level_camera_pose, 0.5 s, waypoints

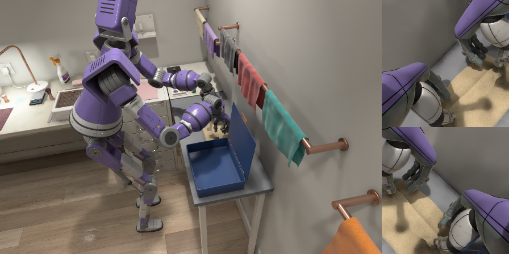R 93 976 1099, -25 97 -4, 88 25 41, 23, tips 15 28 124, 21 66 125, 4 66 125, -12 66 122. L 72 976 1219, -26 97 -5, -96 -25 10, 23, tips 15 -28 124, 21 -66 125, 4 -66 125, -12 -66 122. Base. Camera 1757, -4 65 76, 100 6 0
R523744525475597496588525541023t500500500i500500500m500500500r500500500 L518744555474597495404475510023t500500500i500500500m500500500r500500500 B500500500

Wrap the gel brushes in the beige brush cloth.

R519745527484599498593516533074t500474500i500526500m500526500r500526500 L514744559480598497403481512059t500519500i500482500m500482500r500482500
